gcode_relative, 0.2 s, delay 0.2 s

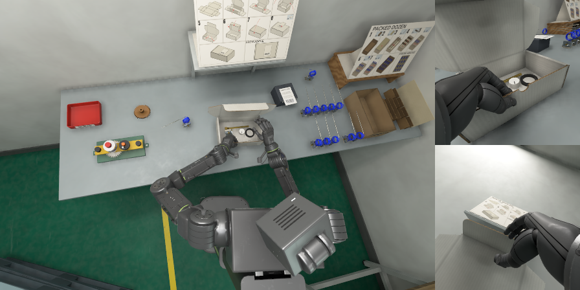R 513 -47 238, 78 52 -33, 38 2 93, 41, tips 12 13 104, 18 67 105, 4 66 105, -10 67 102, -23 68 92. L 476 18 63, 7 -56 -83, -99 7 -13, 0, tips 14 -33 104, 18 -43 106, 7 -42 105, -10 -39 102, -24 -40 92. Base. Camera 140 229 1133, 29 -10 -95, -2 -100 9

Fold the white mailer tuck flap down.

T1 G91 G1 X2.3 Y-4.6 Z0.2 A0.2 B2.1 C-0.3 S35.5
T1 M100 (thumb) 0.0 5.0 0.3
T1 M100 (index) 0.0 -3.3 0.0
T1 M100 (middle) -0.5 -2.3 -0.1
T1 M100 (ring) 0.0 -1.4 0.1
T1 M100 (little) 0.0 -2.3 0.1
T2 M100 (thumb) -1.5 14.6 10.6
T2 M100 (index) 0.9 -9.9 5.5
T2 M100 (middle) -0.9 -6.5 4.1
T2 M100 (ring) -0.1 -4.1 1.5
